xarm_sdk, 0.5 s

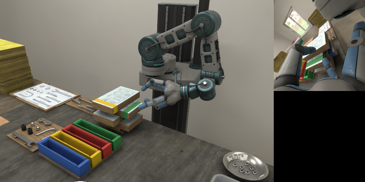R 362 24 156, 10 -97 -24, -2 24 -97, 36, tips 0 -28 157, 124 0 138, 0 26 156, -124 0 138. Base. Camera 1273 377 620, -83 -36 -41, -40 91 1
arm.set_servo_cartesian([361.7, 23.6, 155.9, -103.8, 0.0, -174.2])
arm.set_gripper_position(189)
arm.move_thumb(0.0, -28.3, 157.3)
arm.move_index(123.9, 0.0, 138.2)
arm.move_middle(0.0, 26.4, 156.3)
arm.move_ring(-123.9, 0.0, 138.2)
base.move(0.0, 0.0, 0.0)

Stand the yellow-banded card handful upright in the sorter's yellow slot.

arm.set_servo_cartesian([354.7, -11.7, 138.0, -103.9, 0.0, -174.2])
arm.set_gripper_position(215)
arm.move_thumb(0.0, -30.1, 157.8)
arm.move_index(125.0, 0.0, 138.1)
arm.move_middle(0.0, 29.7, 157.5)
arm.move_ring(-125.0, 0.0, 138.1)
base.move(0.1, 0.0, 0.0)
